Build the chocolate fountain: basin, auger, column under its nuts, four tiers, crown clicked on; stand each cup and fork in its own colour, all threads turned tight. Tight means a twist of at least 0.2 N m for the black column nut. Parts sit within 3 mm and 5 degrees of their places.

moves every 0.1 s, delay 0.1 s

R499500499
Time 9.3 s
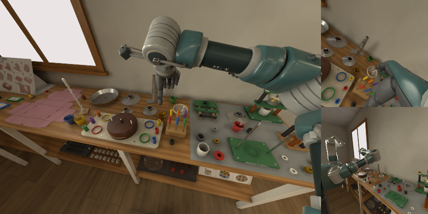C541 R499556341499600500524500597096t515488623i521606624m504606625r487607622l472604602e573521291

R498500499
R495502499499500502500
R490505499497501506500
R485509498495502511500e501508503
R479511497493504516500e501511504
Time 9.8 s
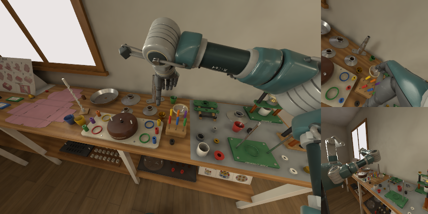C541 R496558340491599496524506597096t515488623i521606624m504606625r487607622l472604602e573523292

R474512496491505520500e500513505
R468513495488507525500e501518506
R463512494485509529500e502521506
R459509494481512533500e501524507
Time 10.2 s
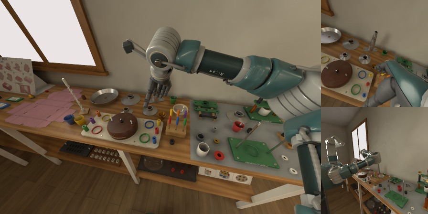C541 R485562338463591485527527592096t515488623i521606624m504606625r487607622l472604602e573527293

R457504494477515536500e500527507
R456498495472518538500e500531507
R457491499468520540500e500533506
R460482504464522542500e499533505
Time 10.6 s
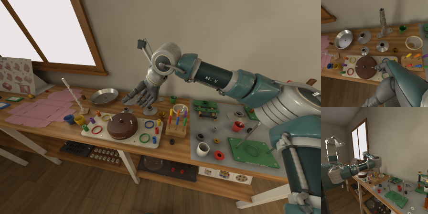C541 R466561336419552473521569569096t515488623i521606624m504606625r487607622l472604602e573537296

R466474509460524543500e500531503
R473464513458524542500e500526502
R480455516459522541500e499520502
R486446516461519540500e500512501
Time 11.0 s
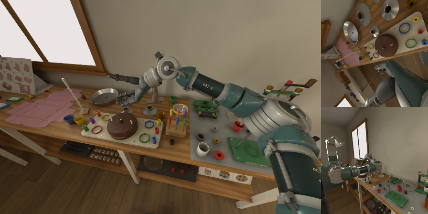C541 R452547341401485494484597518096t515488623i521606624m504606625r487607622l472604602e572550298

R493441516462517539500
R499437515462515538500
R505440516462513537500
R511446519461512536500
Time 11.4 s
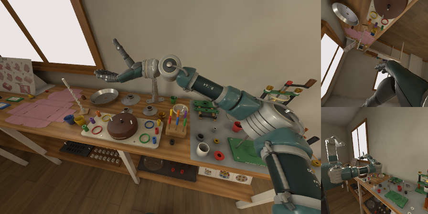C541 R451521350426444537434572478096t515488623i521606624m504606625r487607622l472604602e572552298

R517454522460511536500
R521463523459511536500e502482498
R523474524459511535500
R525486524459511534500
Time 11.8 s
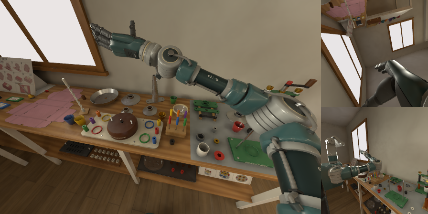C541 R461504362465450579407512466096t515488623i521606624m504606625r487607622l472604602e572546298

R525495522460510533500e498492500
R525503519461511532500e500491499
R525510515463512531500e499489499
R523517510465513529500e500493499
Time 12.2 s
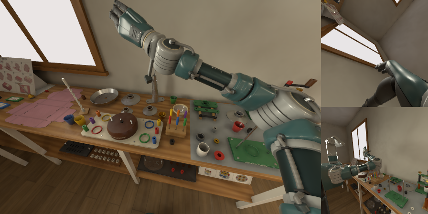C541 R473505372494493600412454491096t515488623i521606624m504606625r487607622l472604602e572542297

R522522506467513526500e499492499
R520525501468513524500e499492499
R519526497471514522500e499492499
R517526493473515519500e499492499
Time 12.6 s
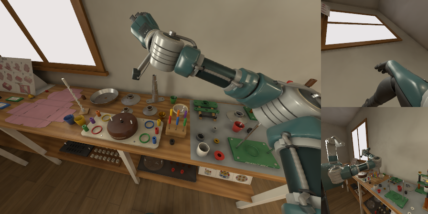C541 R483516374505539592436430533096t515488623i521606624m504606625r487607622l472604602e572538297

R516526491476515516500e498491499
R514524488478514513500e499493499
R513522487481513511500e499493499
R511519486484512509500e499494499
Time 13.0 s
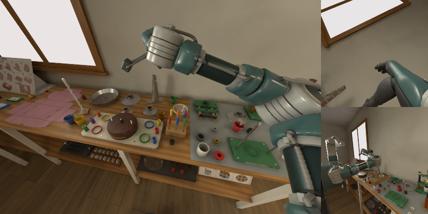C541 R490528369510569572462436567096t515488623i521606624m504606625r487607622l472604602e572535296

R510516487486511507500e499495499
R508513488488509506500e499496499
R506509490491508504500e499497500
R504507492494506503500e499498500
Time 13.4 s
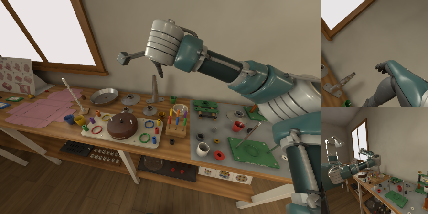C541 R495534364511582556480447582096t515488623i521606624m504606625r487607622l472604602e572533296

R501505494496503502500
hold
R499500498499501500500
hold
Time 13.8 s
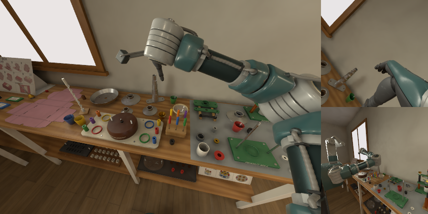C541 R496536362512585552485450585096t515488623i521606624m504606625r487607622l472604602e572532296

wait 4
R498499499
hold
hold
hold
R498499499
R498495499e500495500
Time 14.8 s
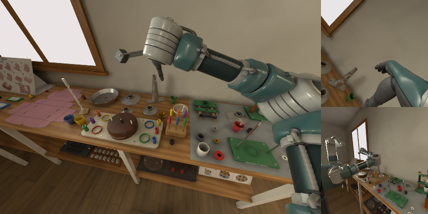C541 R496536362512585551485451586096t515488623i521606624m504606625r487607622l472604602e571532296

R498488499e501488500
R499481499e501482500
R499477498e501479500
R499473499e500476500
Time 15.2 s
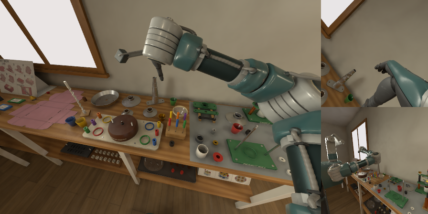C541 R496536361512585551485451586096t515488623i521606624m504606625r487607622l472604602e571532296

R499471499e499475500
R498474499e500477500
R498477499e500479500
R498480499e500480500
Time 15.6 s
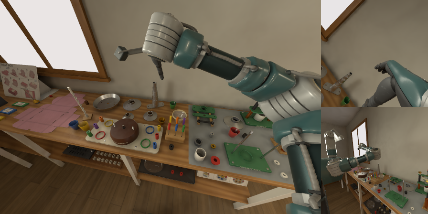C541 R496535361512585551485451586096t515488623i521606624m504606625r487607622l472604602e571532296

R499479499e500481500
R499479499e500481500
R499480499e500482500
R498483499e501483500
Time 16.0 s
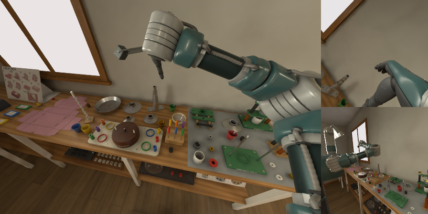C541 R496534361512585551485451586096t515488623i521606624m504606625r487607622l472604602e571531295

R498482499e500483500
R499483499e500484500
R499483499e500485501
R499481499e501482501
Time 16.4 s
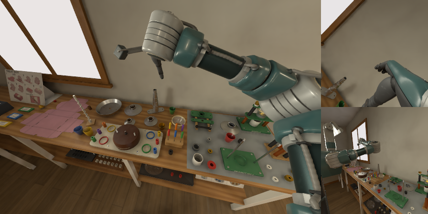C541 R496534361512585551485451586096t515488623i521606624m504606625r487607622l472604602e571531295

R498478499e500478500
R498479499e500480500
R498480499e500481500
R498482499e501483501
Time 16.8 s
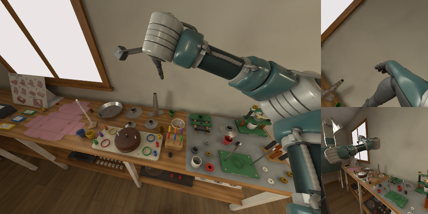C541 R496534361512585551485451586096t515488623i521606624m504606625r487607622l472604602e571532295

R498487499e502484501
R499493499
hold
hold
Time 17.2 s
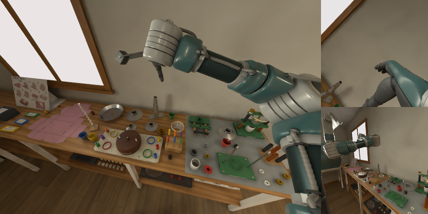C541 R496537361512585551485450586096t515488623i521606624m504606625r487607622l472604602e571532296

R498499499
hold
hold
B500502500
B500508500
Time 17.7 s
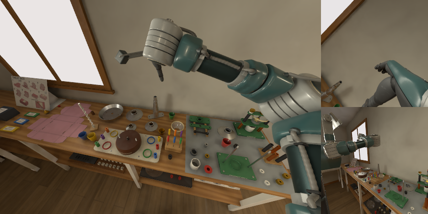C541 R496537361512585551485450586096t515488623i521606624m504606625r487607622l472604602e571532296

B499515500
B499523500
B499531500
B499538500
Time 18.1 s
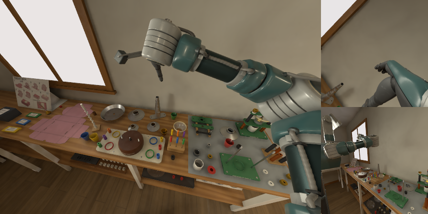C541 R495537361512585551485450586096t515488623i521606624m504606625r487607622l472604602e571532296

B498544500
B497548500
B497553500
B498558500
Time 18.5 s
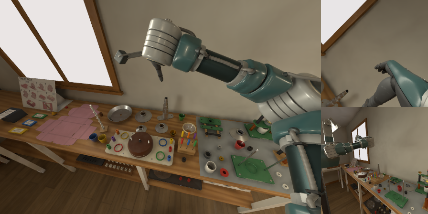C541 R495537361512585551485451586096t515488623i521606624m504606625r487607622l472604602e573532295

B498562500
B498565500
B497567500
B497569500
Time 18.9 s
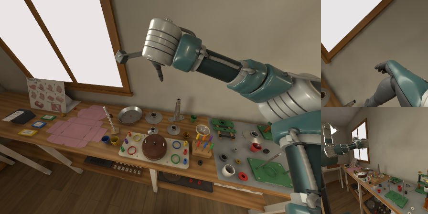C541 R495537361512585551485451586096t515488623i521606624m504606625r487607622l472604602e571532296

B497569499
B497569500
B497568500
B498566500
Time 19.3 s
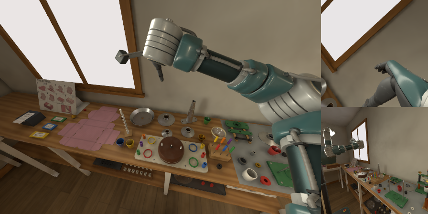C541 R496537361512585551485450586096t515488623i521606624m504606625r487607622l472604602e575532295

B498563500
R499500499 B498560500
B497555500
B498550499
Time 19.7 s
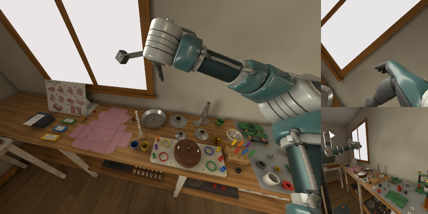C541 R496537361512585551485451586096t515488623i521606624m504606625r487607622l472604602e575532295

B498545500
B498539500
B498533500
B499526500
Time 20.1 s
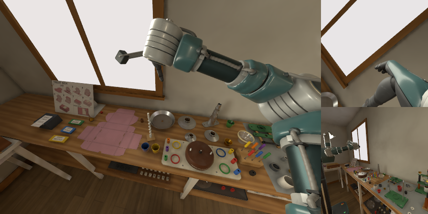C541 R496537361512585551485451586096t515488623i521606624m504606625r487607622l472604602e574532295

B500519500
B500511500
hold
hold
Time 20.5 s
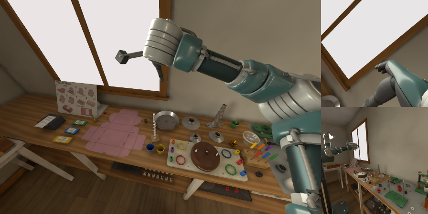C541 R496537361512585551485451586096t515488623i521606624m504606625r487607622l472604602e572532295

hold
hold
hold
hold
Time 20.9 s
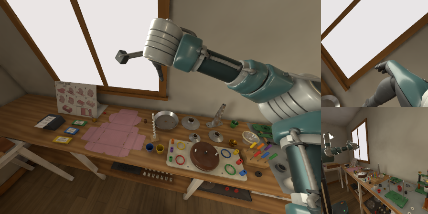C541 R496537361512585551485450586096t515488623i521606624m504606625r487607622l472604602e571532296

hold
hold
hold
R499512500t500504501i500497501m500496500r500496500l500497502
R500527502t500509501i500491501m500490500r500491500l500493504
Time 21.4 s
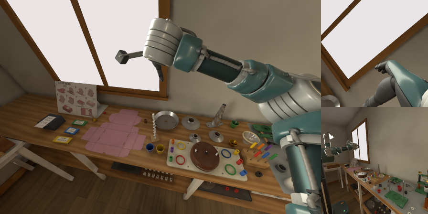C541 R496537361512585551485450586096t515488623i521606624m504606625r487607622l472604602e571532296

R501542505t500510501i500489501m500488500r500488500l500491504
R501548506500499500500t500513500i500488500m500488500r500488500l501491504e508527501
R501553505t500512500i500489500m500488500r500488500l501492503e508529500
R502554505t500512500i500489500m500488500r500488500l500491502e508530499
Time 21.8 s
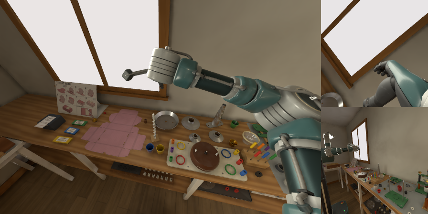C541 R497552363512585551485451586079t515500624i521593626m504594625r488594622l472595607e574541296

R502555505t500513500i500489500m500488500r500488500l500487501e506532499
R502554505500499500500t500512500i500489500m500488500r500488500l500487500
R502554505t500510500i500488500m500488500r500488500l500488500
R502554505t500509500i500488500m500488500r500488500l500488500e504530496
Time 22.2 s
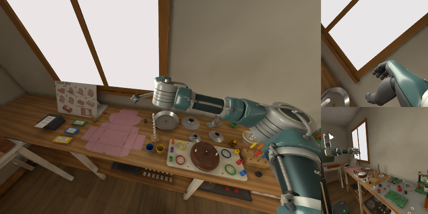C541 R498577366511585551484450585045t515517624i521577626m504576625r488577622l473578609e577557295

R501554506t500509500i500494500m500495500r500495500l500494500e502528496
R501554506500499500500t500505500i500494500m500495500r500495500l500495500e499528496
R501555505t500503500m500497500e498530495
R502554505t500504499i500496499m500498499e498529494
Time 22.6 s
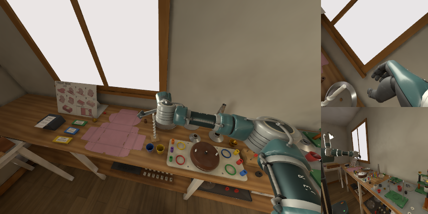C541 R499597369511585551484450585028t515525625i521568626m504568625r488569622l472570609e577566294

R502554505t501518495i500490497m500495498e497528494
R502554505t500503500i500498500m500499500e495528494
R502554505500499500500t501510498i500495499m500497500e494528493
R502554506t499492502i500505501m500502501e492528493
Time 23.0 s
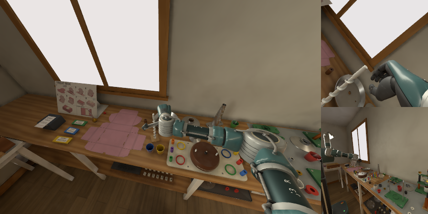C541 R501619371511585552483451585010t516536622i521560624m504564624r488566622l472568609e576578292

R502554505e490527493
R502554505i500505501e488527493
R502553505501499500500e486526493
R502551504e484524494
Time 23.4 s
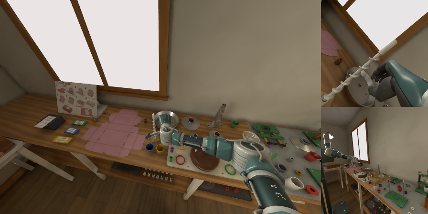C541 R502645374510585552482450585021t515529624i521565625m504565625r488566622l472568609e570591288

R501543502
R500531501
R499517500500500499500
R499505499
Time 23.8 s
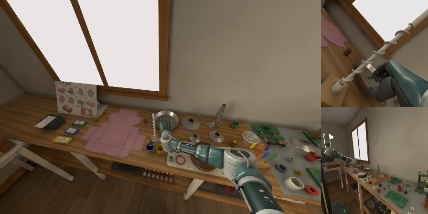C541 R503661376510585552481450585021t515529624i521565625m504565625r488566622l472568609e566598286

hold
hold
hold
hold
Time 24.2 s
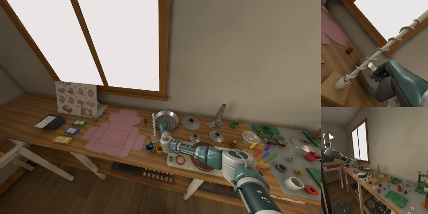C541 R503661376511585552481450585021t515529624i521565625m504565625r488566622l472568609e566598286

R499499500
hold
R499499500
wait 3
R500503503t500505500i500496500m500495500r500495500l500495500
R501507507500500501500
R501513510i500495500m500495500r500495500l500495500
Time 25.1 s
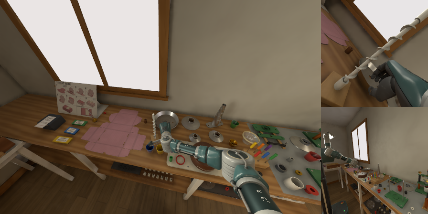C541 R503663377510585552482450585015t515532624i521562625m504562625r488562622l472564609e564599286

R501516512t500503500i500495500m500495500r500495500l500495500
R501518511t500503500i500495500m500495500r500495500l500495500
R501517510t500503500i500495500m500495500r500494500l500495500
R500512506t500503500i500495500m500495500r500494500l500495500
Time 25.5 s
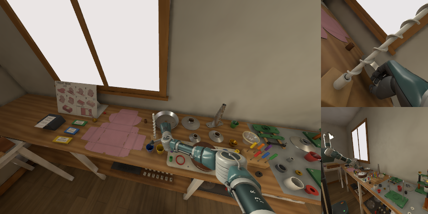C541 R504669381510585552482450585007t515535624i521558625m504557625r488557622l472559609e560601286

R500506503t500504500i500500499m500495500r500494500l500495500
Ri500501500m500496500e496498503
R500501500t502517494i499489496m500496498r500496500l501496500
R499500500t505533482i498477490m501492494
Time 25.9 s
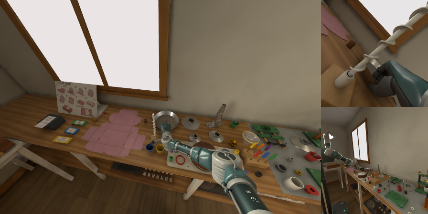C541 R504671383510585552482450585001t515538624i521558626m504552626r487551622l472553609e557602286

Rt505537478i498475488m501491494
Rt504533481i498477489
Rt504536477i497474487m500491495
Rt505540473i497472485m500489494
Rt505541471i498471483m500488493
R500497499501500499500t503535477i499474486m500490494
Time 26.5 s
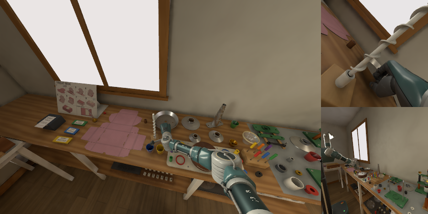C541 R504672383510585552482450584000t517542623i520555625m505551624r487549622l473551609e557602286

R500489499506500498500t501530482i498477488m499492495
R499480498512500497500t502535479i498474487m499490495
R499475497517500497500t502531483i498477489m501492496
R498473496518500497500t502535479i497474487m502491495r501496498
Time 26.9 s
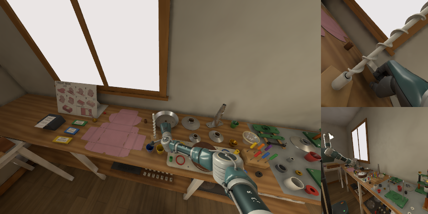C541 R505668383512580559481443580000t517542622i522555625m503551624r487549622l473551609e558603285

R499472496519500496500t503539474i497472484m502489493l501496499e502502498
R501471495519500496500t503541472i497471483r501495497l502495498e503500500
R508473486517500497500i497472484m500488492r501494496l503495498
R515477476512500498500r501494496l503497499
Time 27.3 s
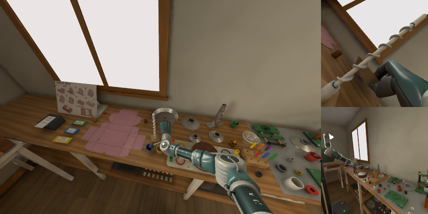C541 R505656382515562577477426564000t518542622i521555625m505551625r487550622l472551610e561604284

R523482466508500498500t502540473r501493496l503498499
R529486460e540495481
R531488456e543492478
R531489456e541491476
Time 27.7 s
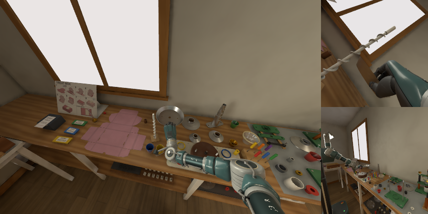C541 R514649370516553583475420555000t518542622i521555625m502550624r487548621l473550609e574603278

R531490456t501540473m503489494r502495498e538492474
R531490456e536490472
R531491455e534489470
R531491455t499540473m499489493r501494497e532488468
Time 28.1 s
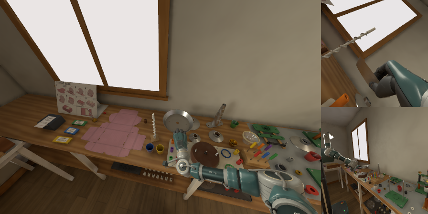C541 R527645352516553583475420555000t518542622i521555625m506551624r488549622l473550609e591598267

R531492456e531487466
R531492456e528486465
R531493455e527484463
R532493455e524482462
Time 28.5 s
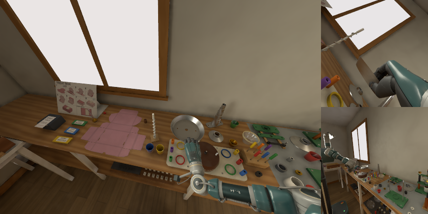C541 R540642334516553583475421555000t518542622i521555625m504551624r487549622l473550609e604592254

R532494455e522480461
R531494456t498540473r501495497e519479461
R530494457e517478461
R528496459
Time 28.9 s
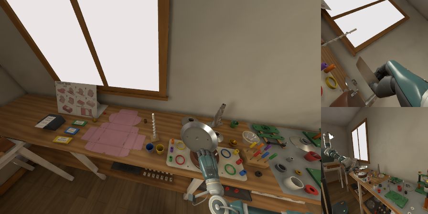C541 R553639316516553583475421556000t518542622i521555625m504551624r487549622l473550609e614584238

R520505471t498539474r502494496l502498499
R510514485
R502513496t497539474r502492496
R499505499
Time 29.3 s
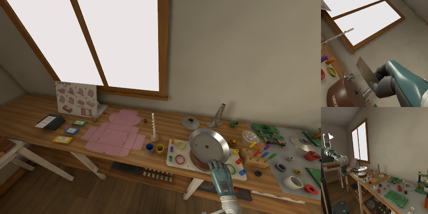C541 R562641305516553583475421555000t518542622i521555625m504551624r488549621l473550609e617579228

hold
hold
R499498499502500500500
hold
